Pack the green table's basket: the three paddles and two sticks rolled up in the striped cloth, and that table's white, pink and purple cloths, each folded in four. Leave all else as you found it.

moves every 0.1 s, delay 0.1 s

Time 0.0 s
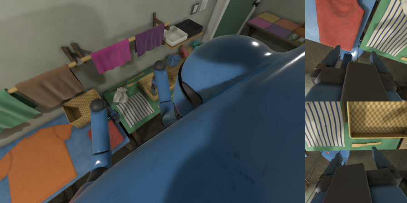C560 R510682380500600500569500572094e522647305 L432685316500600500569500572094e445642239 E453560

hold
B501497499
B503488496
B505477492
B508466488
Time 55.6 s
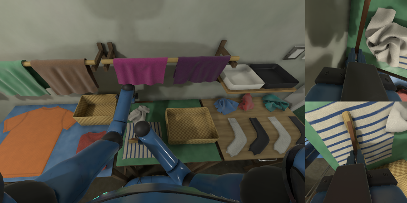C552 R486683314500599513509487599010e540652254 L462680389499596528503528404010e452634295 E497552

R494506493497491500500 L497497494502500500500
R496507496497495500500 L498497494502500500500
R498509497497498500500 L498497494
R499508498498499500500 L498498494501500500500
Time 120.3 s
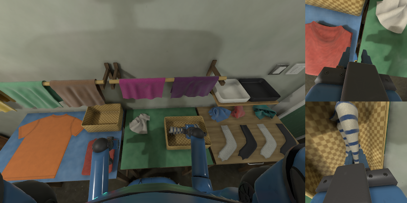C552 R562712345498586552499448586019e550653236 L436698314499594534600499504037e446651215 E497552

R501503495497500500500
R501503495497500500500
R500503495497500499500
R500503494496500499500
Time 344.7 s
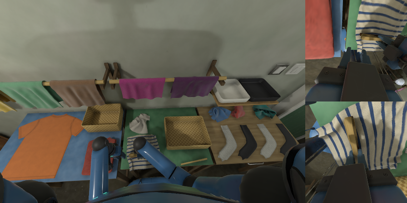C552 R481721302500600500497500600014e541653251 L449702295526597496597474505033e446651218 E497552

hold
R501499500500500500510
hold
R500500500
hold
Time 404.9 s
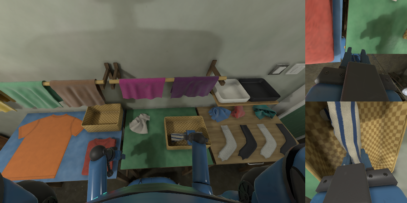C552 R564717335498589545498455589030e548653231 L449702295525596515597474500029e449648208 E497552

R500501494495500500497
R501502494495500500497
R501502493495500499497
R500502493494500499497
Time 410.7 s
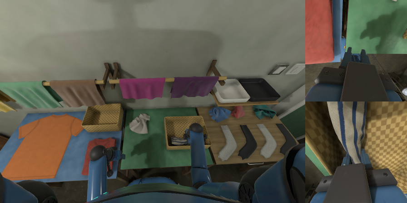C552 R564722326500600503498497600030e551654246 L449702295525596515597474500029e449648208 E497552

hold
hold
hold
hold
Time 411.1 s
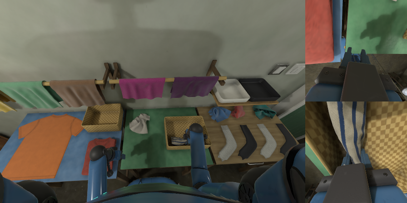C552 R564721326500600504498496600030e551654245 L449702295525596515597474500029e449648208 E497552

hold
R500500499499500500510
R500500499499500500504
hold
hold
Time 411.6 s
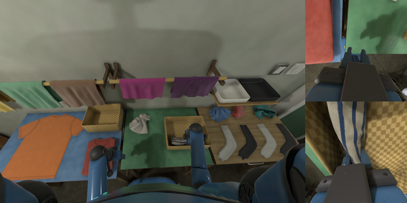C552 R564722325500600503498497600030e551654245 L449702295525596515597474500029e449648208 E497552

hold
hold
R500500500500500500505
hold
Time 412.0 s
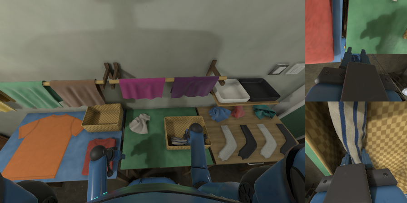C552 R564722325500600503498497600034e551654245 L449702295525596515597474500029e449648208 E497552

hold
hold
R500499500500500500505
hold
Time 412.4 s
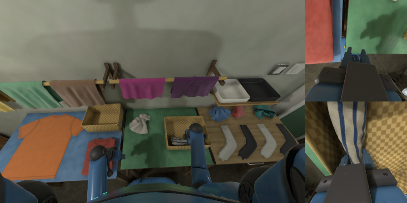C552 R564722325500600503498497600039e551654245 L449702295525596515597474500029e449648208 E497552

R500500500
hold
hold
hold
hold
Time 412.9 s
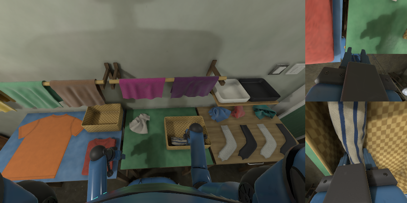C552 R564722325500600503498497600044e551654245 L449702295525596515597474500029e449648208 E497552

hold
R500496500
R500491500
R500489500
R500488500499500500500
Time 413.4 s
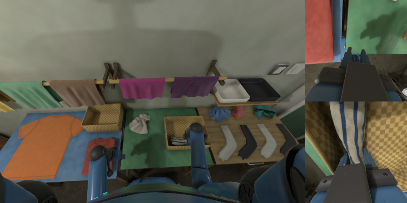C552 R564720325500600503498497600044e551654245 L449702295525596515597474500029e449648208 E497552

R499487500
R499485501
R499485501
R499485501499501500500
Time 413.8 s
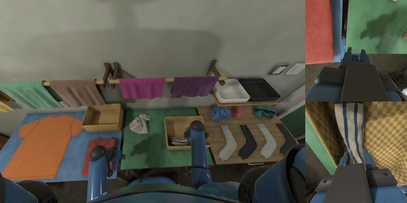C552 R564714325500600503498497600044e551654245 L449702295525596515597474500029e449648208 E497552

R498484501499502500500
R497484501500503500500
R497484500500503500500
R497485500500503500500
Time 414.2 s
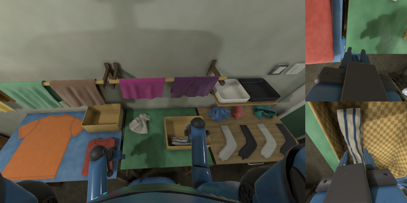C552 R563707326500600502501498600044e551654246 L449702295525596515597474500029e449648208 E497552

R498488501500502500500
R498491501500502500500
R499495500
hold
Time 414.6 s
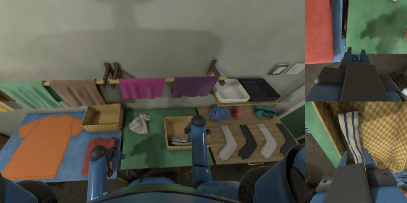C552 R562701326500600502505498600044e551654247 L449702295525596515597474500029e449648208 E497552

hold
R493498500501504501500 L501499505501500501500
R487496500502509501500 L502498511501500502500
R482494500503512501500 L502498515501500502500
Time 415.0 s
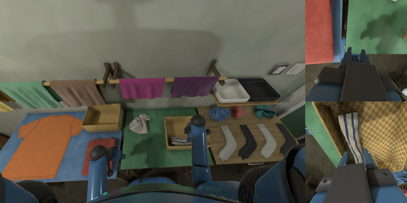C552 R560701326500600503508497600044e551654246 L449702296525596515597475500029e449648208 E497552

R479493500504514501497 L501499517502499503500
R478493500504515502500 L502498518503499503500
R477493500504516502500 L502498519503500503500
R476495500504515502500 L502498519502500503500
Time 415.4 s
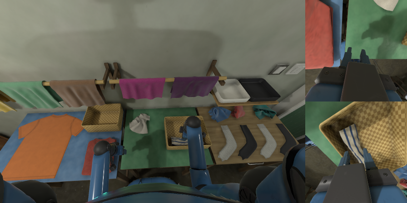C552 R553698326500600508526492596043e551654243 L450702302521596518598478500029e446650213 E497552

R476497501504515503500 L502499518502499503500
R478499501504514503500 L502499516503499503500
R478500501503513503497 L502500515503499503500
R478500501503513503500 L501500514503499503500
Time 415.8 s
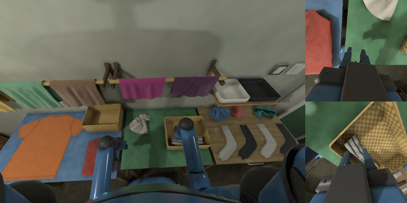C552 R541696327499599515550487586041e551654240 L451701311516596522599484500029e444651218 E497552

R478500501503513503500 L501500513503500503500
R478501502503513503500 L501500513503500503500
R478501502503513503500 L501500513503499502500
R477502503503513503500 L501501514503499502500
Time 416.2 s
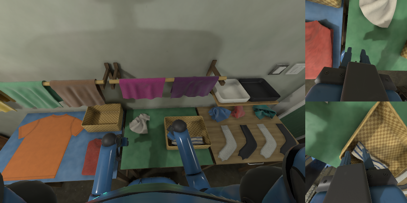C552 R531697328499598520567486573038e552654240 L452701317511596526599488500029e443652222 E497552

R477502503504513503497 L501501514503499503500
R477502503504512504500 L501501514503499503500
R478502503504512504500 L501501515503499502500
R478503504504512504496 L501501517503500502500
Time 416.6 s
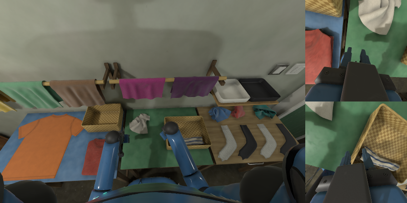C552 R521697329499597526581486557038e552654241 L452702323507595531600492501029e442653226 E497552

R477504504504511505500 L502501519503500503500
R476506506506511507500 L502502522504499503500
R475510507507511508497 L502503527504499502500
R474515508507510510500 L502503531504499502500
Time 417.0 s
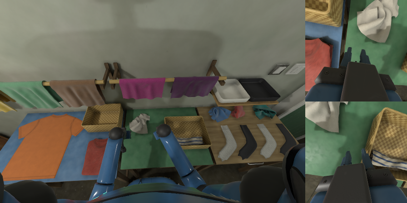C552 R511700331497594533591489540034e551654243 L453703332503593536600496502029e442653232 E497552

R474518510507508513500 L503503532504499503500
R479516509506506512500 L503504528504499502500
R484512506505504509500 L502503522503499501500
R491507503503502505500 L501501511502500501500
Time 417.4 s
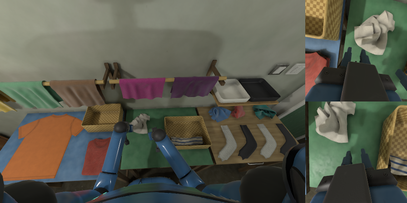C552 R500707336487589544596500527031e551654243 L454704346499591541600499503029e444654242 E497552

L500499503
hold
hold
R495501503497502499500 L500502504498501500500
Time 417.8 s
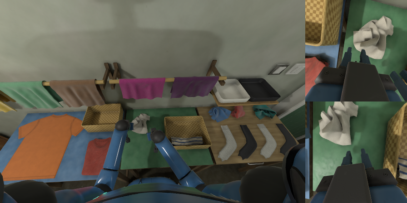C552 R498709337484587546597504526031e551654243 L455705349499591542600500503029e444654245 E497552

R489502506494503498497 L500504509495502500500
R485503509493504497500 L499505513494504500500
R483504510491505497500 L498506515493505500500
R482503510490505497500 L498506516492505500500
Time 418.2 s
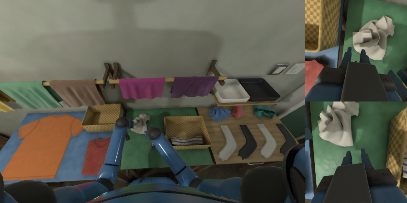C552 R493710339488591540598503521031e546653250 L454706352500593537600500500029e445653251 E497552

R482503510490504496500 L499506516492505500500
R483504509490504497500 L500508514493505500500
R484505508491504498500 L499509513493504500500
R486509508491503498500 L499513512493505501500
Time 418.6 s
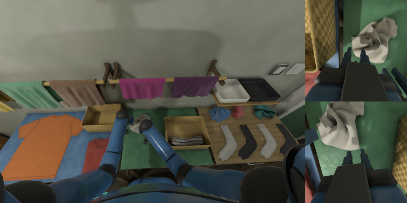C552 R486712343495596527599501514028e536650263 L454710359502597526600500492029e446650264 E497552

R488513508491502499500 L500516512493505501500
R490514506492502499500 L500517510494504501500
R492513505493502499500 L499515507496504501500
R495507502 L500509503
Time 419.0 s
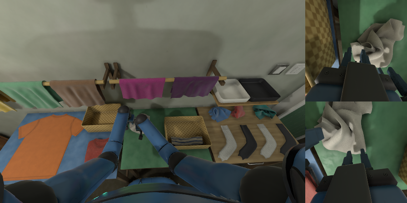C552 R481716347498599515600500510028e527644275 L454716364502599516599500486029e446645277 E497552

hold
R500499499
hold
hold
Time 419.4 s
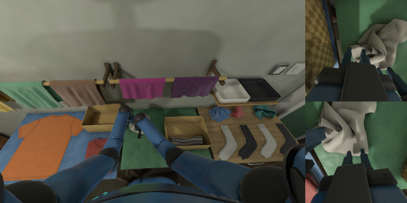C552 R479719347499599510600500509028e525643278 L454719365502599514599500483029e446644279 E497552

hold
hold
L499500501
hold
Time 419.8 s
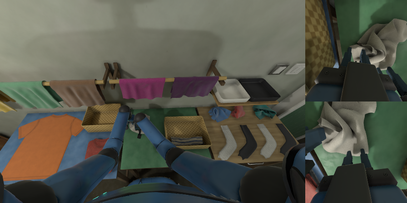C552 R479719347499599510600500509028e525643278 L454719365502599514599500483029e446644279 E497552

hold
hold
R500501499 L500501500
R500504499499500500500 L500503500499500500500
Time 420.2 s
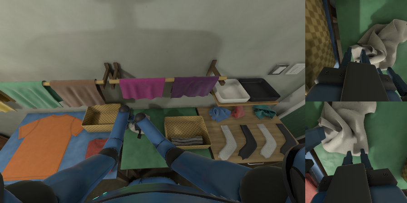C552 R479719348499599511600500509028e525643278 L454719366502599514599500483029e446644280 E497552

R500505498498500500500 L500504500498500500500
R500505498 L500505500
R501505498499500500500 L500505500499500500500
R500505498 L499505500499500500500
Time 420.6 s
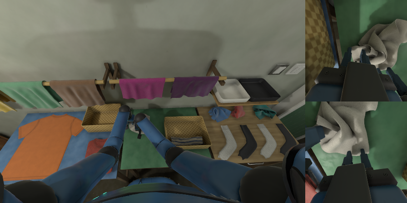C552 R479721347499600509600500509028e525642279 L454721366502599512599500483029e447643281 E497552

R500505499499500500500 L499504500499500500500
R500504499 L500503500
R500501499499500500500 L500501500
hold
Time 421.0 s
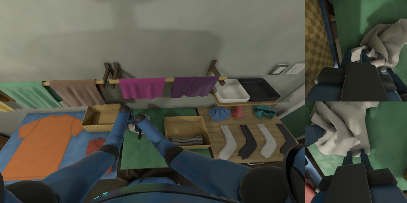C552 R479723346499600507600500509028e524642280 L453723366502599511599500483029e447642283 E497552

hold
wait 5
R500500500 L500500499
R500501500 L500501499
R500502500 L500502500
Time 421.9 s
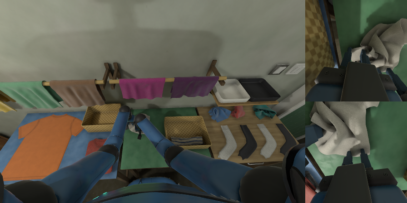C552 R479723346499600507600500509028e524641280 L453723365502599511599500483029e446642283 E497552

R500502500 L500502501
L500502500
L501501500499500500497
R500501500500500500495 L501501500499500500504
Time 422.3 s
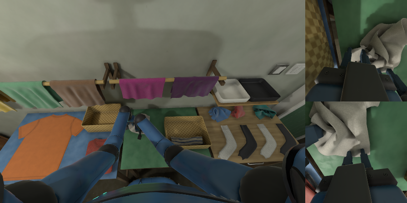C552 R479724346499600507600500509028e524641280 L453724366502599511599500483029e447642283 E497552

L501502500
R499501500500500500490 L501502500500500500490
R499501500500500500490
R499502500500500500490 L502501500
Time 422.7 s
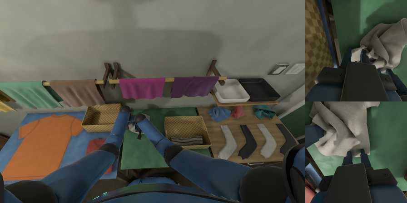C552 R479724346499600507600500509028e524641281 L454724366502599510599500483029e447642284 E497552

R500502500500500500497 L502502500
R500501500500500500492 L501502500500500500491
L501502500500500500491
R499502500 L502502500500500500497
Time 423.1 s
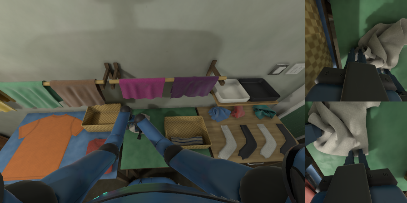C552 R479724347499600507600500509018e523641281 L454724366502599510599500483010e447642284 E497552

hold
R499501499500500500496 L502502500500501500497
hold
R499502500500500500495 L501503500500500499495
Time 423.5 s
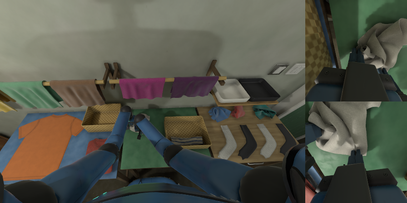C552 R478724347500600507600500509003e523641281 L455724366502599510598500483004e447642284 E497552

L501503499
L501503499
hold
hold
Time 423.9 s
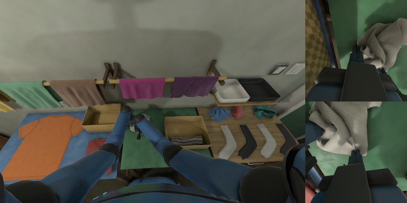C552 R478724347500600507600500509002e523641281 L455724366502599510598500483002e447642284 E497552

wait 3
R502495499501500501500 L501495498501497500500
R505487498 L502488497502494500500
R507482497502500501500 L503482496502492500500
R508481496503500500500 L504480494502491500500
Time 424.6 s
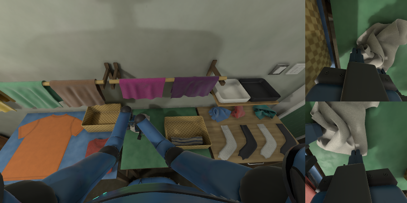C552 R479721345499600508600500509002e525642278 L456722365502599512599500487002e448643280 E497552

R509483495503500500500 L504482492502491500500
R509485495502500500500 L504486490501490500500
R511487495502500500500 L504487489501489500500
R512487494502500500500 L504488487501489500500
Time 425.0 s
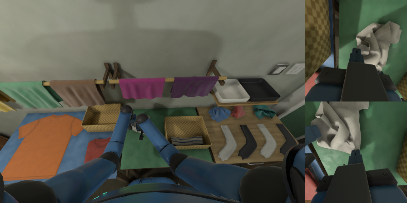C552 R483714344498599512600501509002e530646272 L457714362500599515600500502002e448646275 E497552

R512488493502500500500 L505488484501489500500
R512488493502500500500 L506488482501488500500
R512488492502500500500 L506488481501488500500
R512489492502500500500 L505489481501488500500
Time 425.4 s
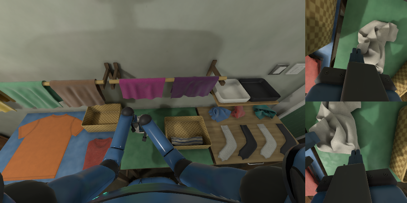C552 R488708341498599515600501509002e535649266 L460708355497599516598500519002e448649266 E497552

R512488492502501500500 L505489480501488501500
R512487491502502500500 L505488478501488501500
R512488490502502500500 L506487475501487500500
R512488490501503500500 L506487474501487500500
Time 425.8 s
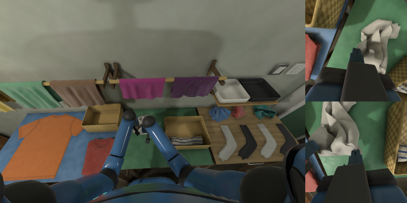C552 R493703337498598518600501508002e539651260 L462704347493598517594500535002e448652258 E497552

R510489491501503500500 L505490478501489501500
R507492493501502500500 L503493483501492501500
R504496496 L501496491500496500500
hold
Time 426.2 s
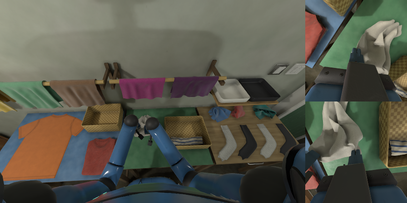C552 R498698333498598521600501504002e542652256 L464698336489598518585500552002e447653250 E497552

hold
hold
hold
hold
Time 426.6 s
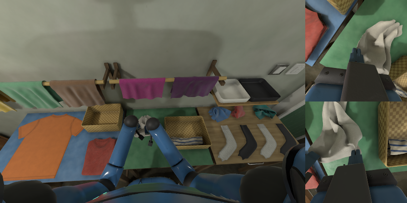C552 R498698333499598521600500504002e543653255 L464698335489598517585500553002e447653249 E497552

hold
hold
R500490498503500501500 L500489497504500499500
R501479495506500501500 L499478493507500497500
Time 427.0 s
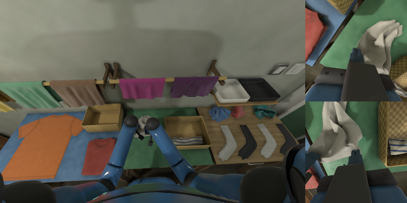C552 R498697333499598521600501504002e543653255 L464697335490598518585499553002e447653249 E497552

R502471492508500501500 L498471490510500496500
R502467491510500502500 L497467489511501496500
R502466492510500502500 L497466489511501497500
R502467493510500502500 L498467491511501497500
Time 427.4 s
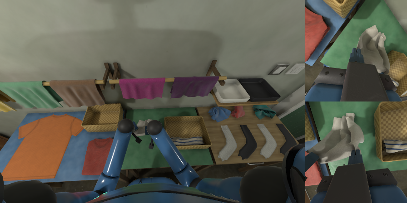C552 R499684329496594534600503505002e546653249 L463684331496594533585486551002e444654240 E497552

R503467495510500501500 L498467493511502497500
R503467496510500501500 L498466493511502498500
R503466496510500501500 L498466493510501498500
R503467496510500501500 L497467493510501498500
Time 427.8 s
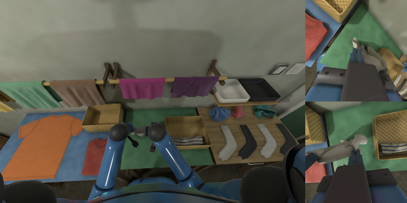C552 R499669327493587548600505506002e549654244 L463668327502587549585473545002e441653231 E497552

R503472497509500501500 L497472494509501499500
R503479499507501501500 L497480496506501500500
R503488500 L498489498503501501500
hold
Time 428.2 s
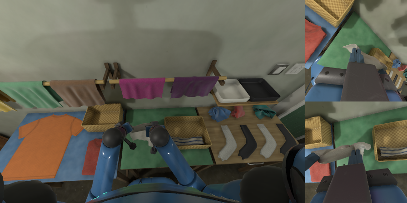C552 R499658325490581558599507508002e551654243 L463657326506581559585465540002e439653227 E497552

hold
R503501502
hold
hold
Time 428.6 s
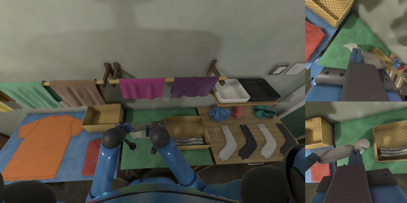C552 R499657325490581558599507508002e551654243 L463657325506581559585465540002e439653226 E497552

hold
hold
hold
hold
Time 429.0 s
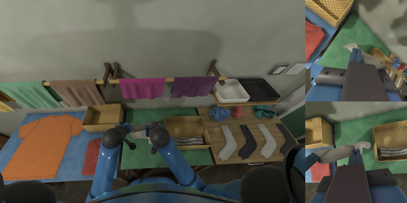C552 R499657325490581558599507508002e551654243 L463657325506580559585465540002e439653227 E497552

hold
hold
hold
hold
